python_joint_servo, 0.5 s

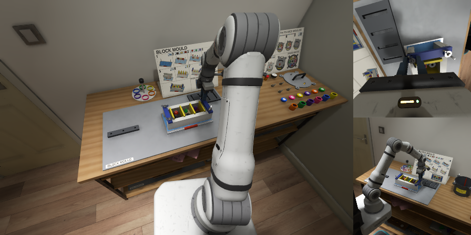R joints 8 30 100 -1 51 77, 595 -72 116, -1 -1 -100, -100 -10 1, 22. Torso joints 452. Base. Camera 0 142 678, 63 -6 -77, -10 -99 0
arm.servo_j([0.131, 0.530, 1.740, -0.010, 0.882, 1.351])
arm.gripper.move(0.022)
torso.move(0.452)
base.move(0.000, 0.000, 0.000)

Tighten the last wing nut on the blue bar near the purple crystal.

arm.servo_j([0.131, 0.496, 1.721, -0.010, 0.936, 1.346])
